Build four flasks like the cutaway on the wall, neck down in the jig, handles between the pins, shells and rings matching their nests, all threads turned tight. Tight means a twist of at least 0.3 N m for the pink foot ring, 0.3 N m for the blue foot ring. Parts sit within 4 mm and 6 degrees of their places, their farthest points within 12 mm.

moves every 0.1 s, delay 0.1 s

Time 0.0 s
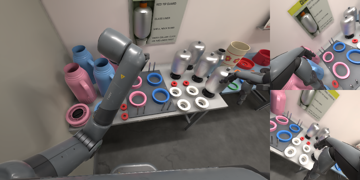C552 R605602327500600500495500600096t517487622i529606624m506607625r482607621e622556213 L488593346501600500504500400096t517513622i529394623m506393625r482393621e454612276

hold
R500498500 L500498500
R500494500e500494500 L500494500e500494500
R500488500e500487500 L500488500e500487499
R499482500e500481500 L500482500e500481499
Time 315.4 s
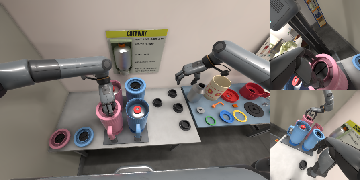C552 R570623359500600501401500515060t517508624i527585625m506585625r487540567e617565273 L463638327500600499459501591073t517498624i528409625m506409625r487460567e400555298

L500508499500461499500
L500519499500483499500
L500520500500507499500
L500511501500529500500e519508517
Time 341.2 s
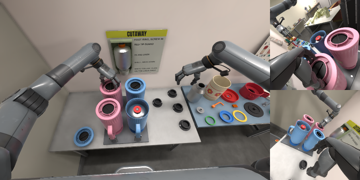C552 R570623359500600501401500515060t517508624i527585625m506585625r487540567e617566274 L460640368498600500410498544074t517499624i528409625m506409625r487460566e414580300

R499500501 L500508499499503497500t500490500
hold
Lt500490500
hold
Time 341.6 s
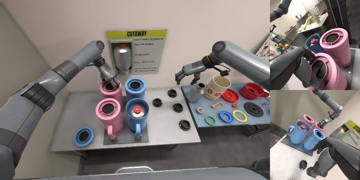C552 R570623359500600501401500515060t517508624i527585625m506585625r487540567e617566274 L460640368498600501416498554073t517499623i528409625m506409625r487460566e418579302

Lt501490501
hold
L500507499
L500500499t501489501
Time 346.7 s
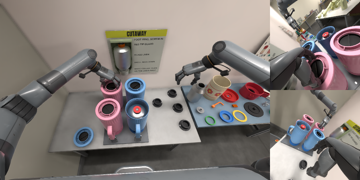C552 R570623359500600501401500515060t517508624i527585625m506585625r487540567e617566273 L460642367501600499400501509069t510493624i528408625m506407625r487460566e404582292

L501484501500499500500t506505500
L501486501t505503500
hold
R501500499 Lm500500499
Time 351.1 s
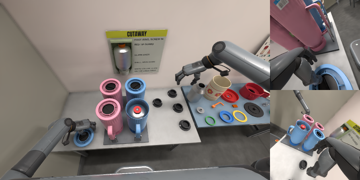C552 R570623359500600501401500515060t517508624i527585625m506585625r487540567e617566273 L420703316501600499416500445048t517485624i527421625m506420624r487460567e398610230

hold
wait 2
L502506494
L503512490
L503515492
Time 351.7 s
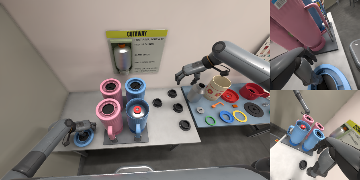C552 R570623359500600501401500515060t517508624i527585625m506585625r487540567e617566273 L421705315501600499416500445048t517485624i527421625m506420624r487460567e398611230

L501514497
L500511500
L500509500
L500505500
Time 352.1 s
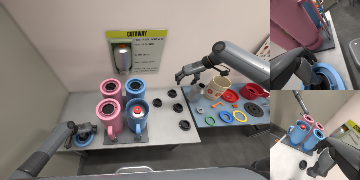C552 R570623359500600501401500515060t517508624i527585625m506585625r487540567e617566273 L421710314501600499416500445048t517485624i527421625m506420624r487460567e400612230

hold
hold
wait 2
Lt500495500i500505500m500505500
hold
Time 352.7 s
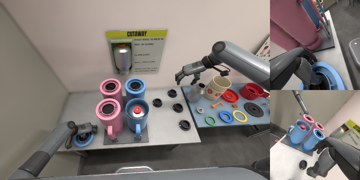C552 R570623359500600501401500515060t517508624i527585625m506585625r487540567e617566273 L421711314501600499416500445048t517485624i527421625m506421624r487460567e401613231

Lt500495500i500505500m500505500
Lt500495500i500505500m500505500
Li500505500m500505500
Lt500496500i500505500m500505500
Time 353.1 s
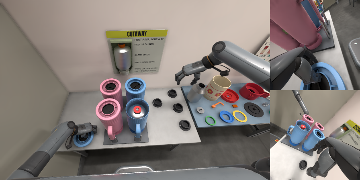C552 R570623359500600501401500515060t517508624i527585625m506585625r487540567e617566273 L421711314501600499416500445036t517479624i526427625m506427625r487460567e401613231

Lt500501500i500505500m500499500
Li500505500m500499500
Lt500498500i500501500m500501500
Lt501489498i500503499m500506499r500500499
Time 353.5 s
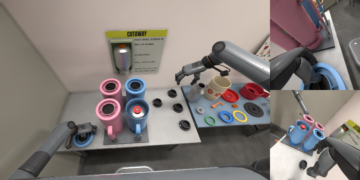C552 R570623359500600501401500515060t517508624i527585625m506585625r487540567e617566273 L421711314501600499416500445034t517481624i525432625m506427625r487460567e401613231

Lt501480495i500506498m500509497r500500497
Lt502476493i499510497m500510496
L500495501t502479494r500500497
L500484502t502479495i499511498m500511497r500500497
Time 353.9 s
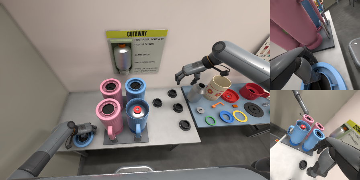C552 R570623359500600501401500515060t517508624i527585625m506585625r487540567e617566273 L421711314501600499416500445030t517476623i525431625m506429624r487460564e401613231

L500472505i499511497r500500497
L500462511r500500497
L501455516499500500500
L502451518r500500497
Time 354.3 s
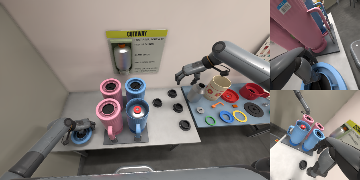C552 R570623359500600501401500515060t517508624i527585625m506585625r487540567e617566273 L421697317501600499416500445030t517477624i525432624m506430624r487460561e397610229

L501450519499500500500
L501450519498500500500
L501449519498499501500r500499499e490492510
L503449519498499501500
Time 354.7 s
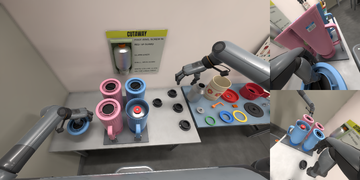C552 R570623359500600501401500515060t517508624i527585625m506585625r487540567e617566273 L422676325500600497416498445030t517477624i525432624m506430624r487460558e391605231

L505450519
L507450520498500500500r500499499
L511452520497500501500
L516453521497499501500
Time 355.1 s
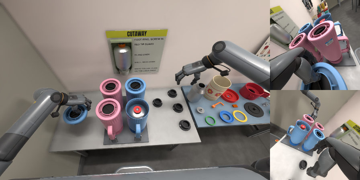C552 R570623359500600501401500515060t517508624i527585625m506585625r487540567e617566273 L424654333499600494417496445030t517477624i525432624m506430624r487459557e388601237

L523457521497499501500
L529461521496499501500
L537468520496499501500
L544476518496499502500
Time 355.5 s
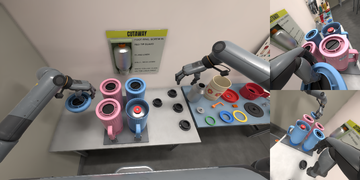C552 R570623359500600501401500515060t517508624i527585625m506585625r487540567e617566273 L435636342497599489418491444030t517477624i525432624m506430624r487458557e387598251

L548483515496498502500
L551488513495498502500
L553490509495498502500
L553491505495498502500
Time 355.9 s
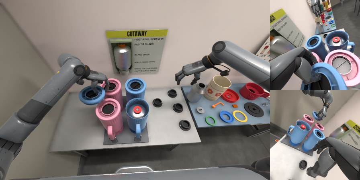C552 R570623359500600501401500515060t517508624i527585625m506585625r487540567e617566273 L456629348493598481420484443030t517477624i525432624m506430624r487458557e395598268

L553491501496497502500
L553490497496497502500
L552490493496497502500
L552490490498496502500
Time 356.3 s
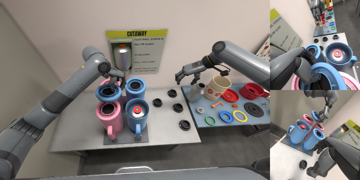C552 R570623359500600501401500515060t517508624i527585625m506585625r487540567e617566273 L479625347491596474423477441030t517477624i525432624m506430624r487458557e406598281

L551493487501495501500
L551497485503495500500
L546505485507495499500
L537514487511495497500
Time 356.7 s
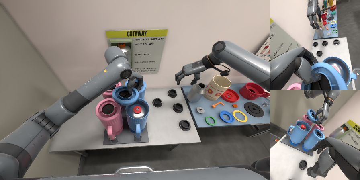C552 R570623359500600501401500515060t517508624i527585625m506585625r487540567e617566273 L501623342491596475427477435030t517477624i525432624m506430624r487458557e418599287

L525521490512495496500
L513521493512496496500
L505518496511497496500
L501514498509497497500
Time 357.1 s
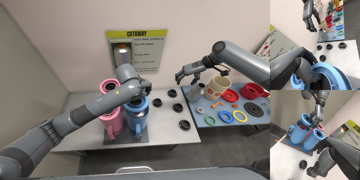C552 R570623359500600501401500515060t517508624i527585625m506585625r487540567e617566273 L511631338498600492432492428030t517477624i525432624m506430624r487458557e421605282

L500508499506498498500
L500503499
hold
hold
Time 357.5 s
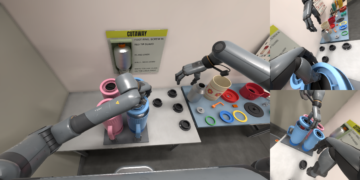C552 R570623359500600501401500515060t517508624i527585625m506585625r487540567e617566273 L511634338500600499433500426030t517477624i525432624m506430624r487458557e419608277

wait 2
L504502498505500496500
L507504496509500493500
L505505496507500494500
L501504497504501496500
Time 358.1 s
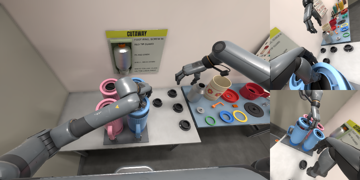C552 R570623359500600501401500515060t517508624i527585625m506585625r487540567e617566273 L513635338506600505434508426030t517477624i525432624m506430624r487458557e418610273

L498503497
L497502497
L496502496
L496502496499500501500
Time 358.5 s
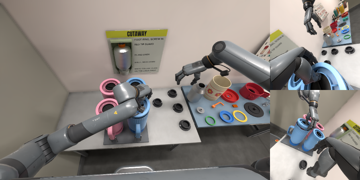C552 R570623359500600501401500515060t517508624i527585625m506585625r487540567e617566273 L513636336510599509433513427030t517477624i525432624m506430624r487458557e416612270

L499504499496500504500
L502506502494500506500
L504508504493500506500
L503508504494500505500
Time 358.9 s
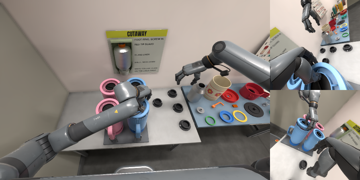C552 R570623359500600501401500515060t517508624i527585625m506585625r487540567e617566274 L512638336505600504433506426030t517477624i525432624m506430625r487458557e418611272

L502505502497500503500
hold
hold
hold
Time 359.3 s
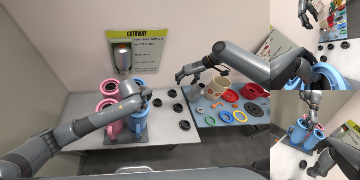C552 R570623359500600501401500515060t517508624i527585625m506585625r487540567e617566273 L513641337500600499433499426030t517477624i525432624m506430625r487458557e420610275

hold
hold
L500502500t500489498i500505499m500505499r500499500
L500503500t500501500i500501500m500501500r500500499
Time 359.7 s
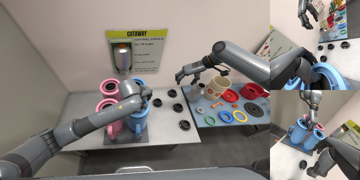C552 R570623359500600501401500515060t517508624i527585625m506585625r487540567e617566273 L513641337500600499433499426030t517477624i525432624m506430625r487458557e420610275

Li500499500m500499500r500501500
L500498500t500501500i500498500m500498500r500501500
L500490500t500501500i500498500m500497500
L498483499t500502500i500497500m500497500
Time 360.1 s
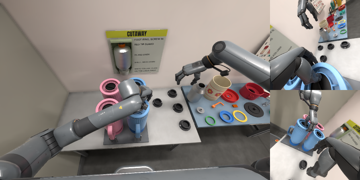C552 R570623359500600501401500515060t517508624i527585625m506585625r487540567e617566273 L513641337500600499433499426034t517479624i526430625m506428625r487459557e420610275

L490487492t500506500i501493500m500494500r500500504
L483493486t500505500m500496500r500501505
L486498489t500503500r500501505
L495499496i500498500r500501506
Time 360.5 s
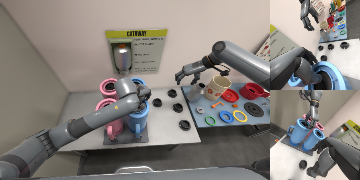C552 R570623359500600501401500515060t517508624i527585625m506585625r487540567e617566273 L509636334500600499433499426043t517484624i526424625m506423625r487459560e416610273

Lr500500505
Lr500500504
hold
hold
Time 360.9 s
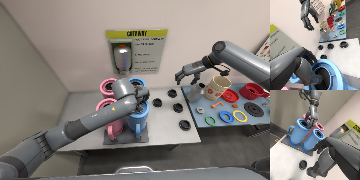C552 R570623359500600501401500515060t517508624i527585625m506585625r487540567e617566273 L508636333500600499433499426045t517484624i526423625m506422625r487460566e415610272

hold
hold
hold
L494501495t500505500i501495500m500495500
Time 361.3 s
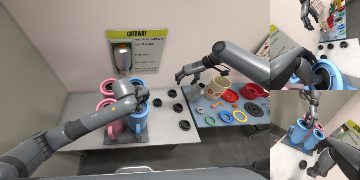C552 R570623359500600501401500515060t517508624i527585625m506585625r487540567e617566273 L508636333500600499433499426045t517484624i526423625m506422625r487460566e416610273

L488501490t500511500i501489500m500489500
L487500490t500513500i501487500m500487500
L489501492500500499500
L494509496
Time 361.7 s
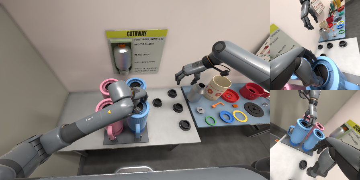C552 R570623359500600501401500515060t517508624i527585625m506585625r487540567e617566273 L504636330500600499433499426063t517493624i527413625m506413625r487460566e412610269

L498515499500503500500
L500512500500522500500
L500505500500543500500
L498502501500552500500e484466535
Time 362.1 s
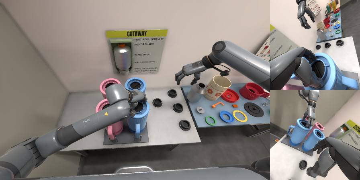C552 R570623359500600501401500515060t517508624i527585625m506585625r487540567e617566273 L503640329501600499423500436070t517497624i528409625m506409625r487460566e408608268

L498502501499554500500
L499502501499554501500t499502499e509473537
L500502501499554501500t499503499
L500502501499554500500t499504499m500499499
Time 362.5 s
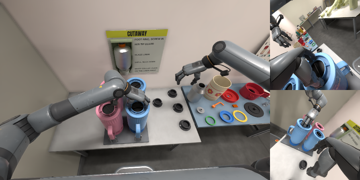C552 R570623359500600501401500515060t517508624i527585625m506585625r487540567e617566273 L503640328500600499400500509070t517496624i528409625m506409625r487460566e406595284

L500502501500554500500
L501501501500555501500
L501501501500555501500t499504499m500498500
L501501500500555501500i500499500
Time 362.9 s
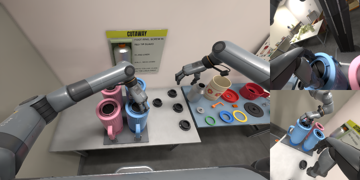C552 R570623359500600501401500515060t517508624i527585625m506585625r487540567e617566273 L502641329501600499438501579070t517496623i528409625m506409624r487460566e421587298

L501500500500551501500t498505499e539475521
L501493500500532501500t498505500m500498501e522471517
L500486501500508500500m500497501e502476510
L499489500501480500500m500498500e481490501
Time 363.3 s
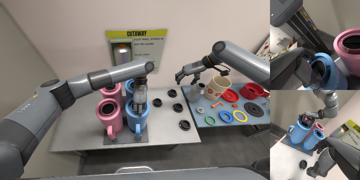C552 R570623359500600501401500515060t517508624i527585625m506585625r487540567e617566273 L502640329500600499501501600073t516498623i528409625m506409624r487460566e435578306

L498496499500457500500t501500500m500501500e465506491
L498499499500447500500t501497500e457515483
L498499500500446500500
L499500500500446500500
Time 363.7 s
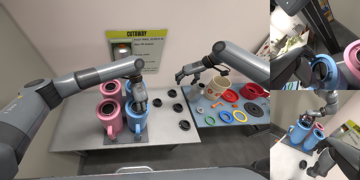C552 R570623359500600501401500515060t517508624i527585625m506585625r487540567e617566273 L502637329500600499452500588075t516500623i528408625m506408625r487460566e422578303

L500500500500446499500
L501500499500445499500
L500500499500445499500
L500500498500446499500
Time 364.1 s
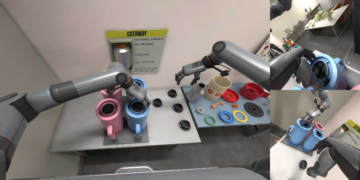C552 R570623359500600501401500515060t517508624i527585625m506585625r487540567e617566273 L502637329499600499403499525073t517498623i528408625m506408625r487460566e404582292

L501499498500447499500
L502499499501446500500
L502500499501446500500
L502500499501445500500
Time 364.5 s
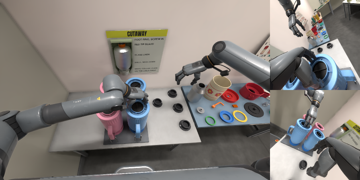C552 R570623359500600501401500515060t517508624i527585625m506585625r487540567e617566273 L502637329499600498415498448073t517498623i528408625m506408625r487460566e400592281

L501499500501445500500
L501499501501445500500
L501501500501449501500
L500508499501468501500
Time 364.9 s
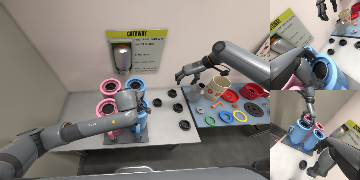C552 R570623359500600501401500515060t517508624i527585625m506585625r487540567e617566273 L503637329501600498479498402073t517498623i528408625m506408625r487460566e414608274

L500514500501492501500
L499511500500520501500
L498505500500542500500e460479504
L498502500500552500500e453469508
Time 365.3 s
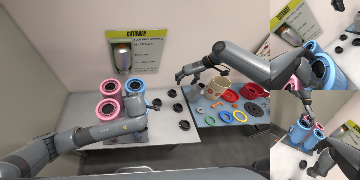C552 R570623359500600501401499515060t517508624i527585625m506585625r487540567e617566273 L503641329500600499494499400071t517496623i528409625m506409625r487460566e417611272

L498502500500555500500t500502500
L499502500499555500500
L499502500499554500500t499503500
L499502501499551500500
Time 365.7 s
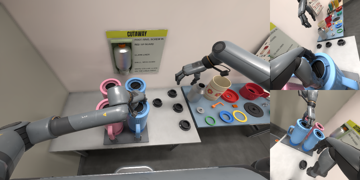C552 R570623359500600501401500515060t517508624i527585625m506585625r487540567e617566274 L503641329500600499424499435070t517496623i528409625m506409625r487460566e401596279

L499502501499548500500t499504500e500456533
L499502502499547500500
L499502502500548500500t499504500m500498500
L500502501500551500500t499505500
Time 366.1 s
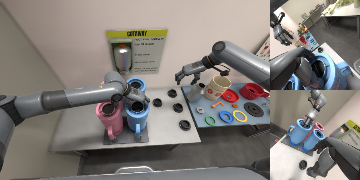C552 R570623359500600501401500515060t517508624i527585625m506585625r487540567e617566274 L502641329500600499400500503070t517496624i528409625m506410625r487460566e401578292

L500502501499553501500
L501502501499554501500
L501502501500555500500
L501502500500555500500t500502500i500502500m500501500
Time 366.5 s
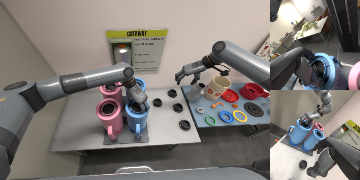C552 R570623359500600501401500515060t517508624i527585625m506585625r487540567e617566273 L502641329500600499430501572070t517496624i528409625m506410625r487460566e416576302

L501502500500555501500t500497500i500504500m500503500r500500498e549491515
L501501500500542501500r500500497
L501501500500521501500m500502500
Lt500496500m500502500r500500497
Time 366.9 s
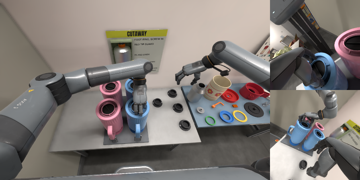C552 R570623359500600501401500515060t517508624i527585625m506585625r487540567e617566273 L502642329500600498497502600068t517496624i528410625m506412625r487460565e434573308

Lr500500497
Lt499498500
Lt499499500i500502501m500501500r500499498
Lt499500500
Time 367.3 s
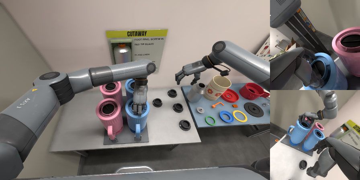C552 R570623359500600501401500515060t517508624i527585625m506585625r487540567e617566273 L502642329500600498502502600068t517496624i528410624m506412625r487460561e436573308

Lt500501500i500502500m500499500r500499501
Li500501500r500500502
L500496501i500501500
L501488500
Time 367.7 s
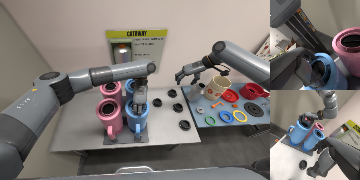C552 R570623359500600501401500515060t517508624i527585625m506585625r487540567e617566273 L502642329500600498502502600069t517497624i528410625m506412625r487459561e436573308

L501487500501488500500m500499500r500500501
L500493500501467500500t500501499i500498500m500498500r500501505
L498498500500452500500e458504489
L497500500500446499500m500498500
